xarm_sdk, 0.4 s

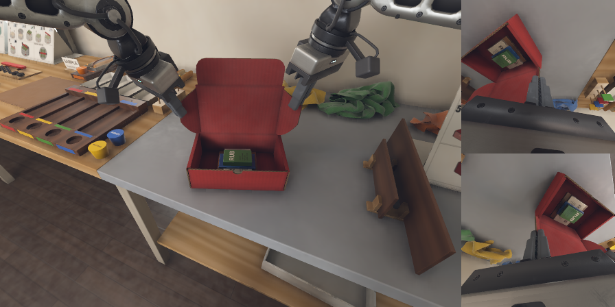R 536 -124 171, 20 17 -96, -67 74 -1, 2. L 525 132 152, 32 -28 -90, 65 76 0, 2. Base. Head 2 41. Camera 124 3 379, 75 3 -66, 4 -100 0
right.set_servo_cartesian([536.1, -123.6, 170.6, -179.5, 15.2, -137.8])
right.set_gripper_position(15)
left.set_servo_cartesian([525.2, 131.7, 152.4, -180.0, 25.3, 139.1])
left.set_gripper_position(18)
base.move(0.0, 0.0, 0.0)
head.move(2.1, 41.0)

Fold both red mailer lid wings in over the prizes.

right.set_servo_cartesian([522.3, -100.3, 168.3, -179.6, 17.5, -173.7])
right.set_gripper_position(22)
left.set_servo_cartesian([509.4, 101.1, 150.1, -180.1, 27.3, 175.3])
left.set_gripper_position(26)
